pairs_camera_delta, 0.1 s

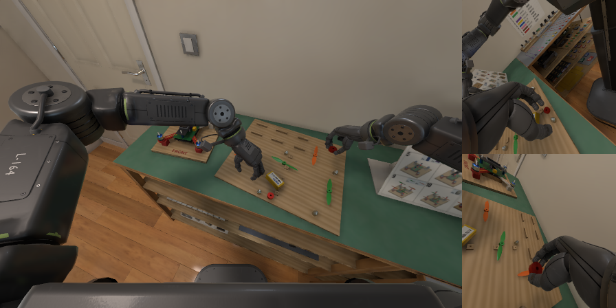R 350 -18 526, 1 64 77, -31 -73 61, 18, tips 13 25 104, 20 55 105, 5 56 105, -8 34 48, -18 34 44. L 48 57 475, -1 65 76, -87 -37 31, 35, tips 12 -16 104, 20 -63 105, 5 -63 105, -8 -34 55, -18 -34 49. Base. Head 0 50. Camera 562, 0 -64 -77

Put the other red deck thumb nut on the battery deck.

R: position x=-24 y=+32 z=-29 rotation rx=-0.6 ry=-6.7 rz=-7.1 grip=-15 thumb thumb_x=+1 thumb_y=+11 thumb_z=-3 index index_x=-1 index_y=-6 index_z=-2 middle middle_x=+0 middle_y=-5 middle_z=-2 ring ring_x=+0 ring_y=+0 ring_z=+1 little little_x=+0 little_y=+0 little_z=+0 | L: position x=+63 y=+11 z=+2 rotation rx=+0.6 ry=+6.8 rz=+7.4 grip=-1 thumb thumb_x=+0 thumb_y=+0 thumb_z=+0 ring ring_x=+0 ring_y=+0 ring_z=+0 little little_x=+0 little_y=+0 little_z=-1 | base forward=+0 left=+0 turn_left=+0.0
